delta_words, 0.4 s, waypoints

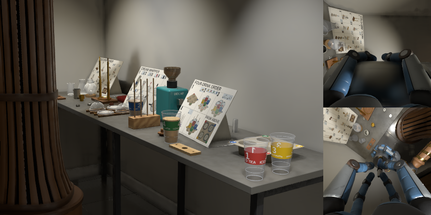R -798 -40 3217, 2 98 18, -90 9 -42, 29, tips 0 -24 179, 25 0 179, 0 25 179, -25 0 179. L -783 184 3269, 70 -2 71, -51 -71 49, 35, tips 0 32 175, 21 6 170, -5 -23 170, -22 -8 170. Base. Camera 604, 0 19 98, 100 -1 0

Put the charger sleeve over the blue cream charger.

R right 4 up 1 near 2 tipaway 0 close 1t500501500i501500500m500500501r499500499 L right 4 up 2 near 2 tipleft 1 close 15t499480490i483490492m509518492r518511492 B439442453
